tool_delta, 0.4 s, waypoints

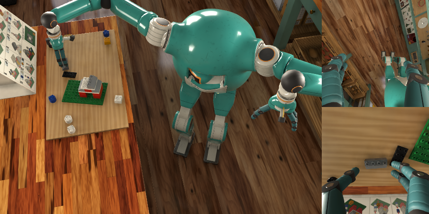R -494 1293 1170, 1 100 -1, 23 -1 -97, 73, tips 0 -46 146, 12 44 147, -12 44 147. L 401 1125 696, 0 100 -1, -96 0 29, 126, tips 0 75 145, 12 -74 147, -12 -74 147. Base. Camera 2158, -1 83 56, 100 1 0

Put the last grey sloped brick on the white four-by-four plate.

R500498530500500500501t500500500i500500500m500500500 L500500500 B500500500
